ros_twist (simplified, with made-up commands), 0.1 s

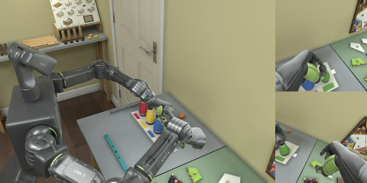R 595 -237 194, -4 31 -95, 99 13 1, 23, tips 15 20 124, 15 73 125, 7 43 74, -10 40 66, -22 39 59. L 588 -21 138, 6 -45 -89, -99 -14 1, 13, tips 15 -27 124, 15 -67 125, 7 -44 68, -10 -41 60, -21 -40 54. Base. Camera 196 -945 978, 22 81 -55, 96 -28 -3

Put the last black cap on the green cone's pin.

right_twist: {linear: {x: 0.000, y: 0.000, z: 0.000}, angular: {x: 0.00, y: 0.00, z: 0.00}}
right_gripper: {position: 0.024}
right_thumb: {thumb_x: 0.000, thumb_y: 0.000, thumb_z: 0.000}
right_index: {index_x: 0.000, index_y: 0.000, index_z: 0.000}
right_middle: {middle_x: 0.000, middle_y: 0.000, middle_z: 0.000}
right_ring: {ring_x: 0.000, ring_y: 0.000, ring_z: 0.000}
right_little: {little_x: 0.000, little_y: 0.000, little_z: 0.000}
left_twist: {linear: {x: -0.001, y: 0.001, z: -0.017}, angular: {x: 0.00, y: 0.00, z: 0.00}}
left_gripper: {position: 0.000}
left_thumb: {thumb_x: 0.000, thumb_y: 0.000, thumb_z: 0.000}
left_index: {index_x: 0.000, index_y: 0.000, index_z: 0.000}
left_middle: {middle_x: 0.000, middle_y: 0.000, middle_z: 0.000}
left_ring: {ring_x: 0.000, ring_y: 0.000, ring_z: 0.000}
left_little: {little_x: 0.000, little_y: 0.000, little_z: 0.000}
cmd_vel: {linear: {x: 0.000, y: 0.000}, angular: {z: 0.00}}
